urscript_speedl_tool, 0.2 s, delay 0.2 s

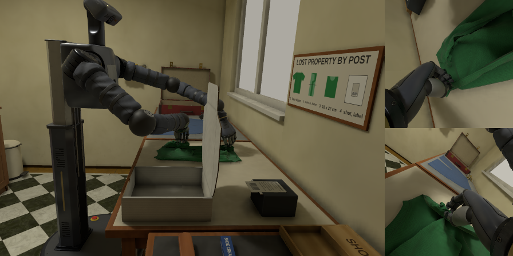R -59 392 1287, -1 96 30, -3 -30 95, 0, tips 17 45 122, 22 60 126, 4 56 125, -12 52 122, -28 54 109. L 204 400 1312, 21 91 35, -31 -27 91, 0, tips 14 -51 120, 22 -60 127, 3 -55 125, -12 -49 122, -27 -52 110. Base. Camera 442, 1 23 97, 100 -5 0

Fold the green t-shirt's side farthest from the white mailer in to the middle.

speedl(in_tool([0.003, -0.016, 0.001, -0.06, 0.01, 0.00]), a=5) # right
rq_move(255) # right
set_thumb([0.000, 0.000, 0.000]) # right
set_index([0.000, 0.000, 0.000]) # right
set_middle([0.000, 0.000, 0.000]) # right
set_ring([0.000, 0.000, 0.000]) # right
set_little([0.000, 0.000, 0.000]) # right
speedl(in_tool([0.007, -0.013, -0.001, -0.12, -0.01, 0.03]), a=5) # left
rq_move(255) # left
set_thumb([0.000, 0.000, 0.000]) # left
set_index([0.000, 0.000, 0.000]) # left
set_middle([0.000, 0.000, 0.000]) # left
set_ring([0.000, 0.000, 0.000]) # left
set_little([0.000, 0.000, 0.000]) # left
set_base([0.000, 0.000, 0.00])
